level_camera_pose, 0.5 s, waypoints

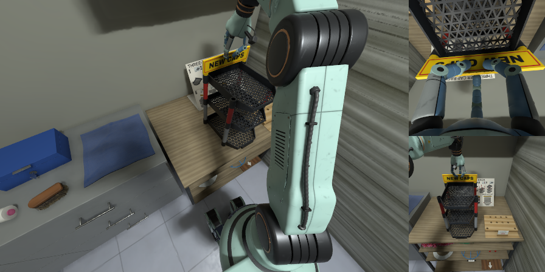R 110 284 639, -15 96 22, -99 -16 4, 27, tips 0 -21 147, 19 11 146, -19 11 147. Base. Camera 691, 0 82 57, 100 0 0
R528571410485596522401484504027t500500500i500500500m500500500 B500500500

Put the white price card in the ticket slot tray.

R546564405485596522403482515027
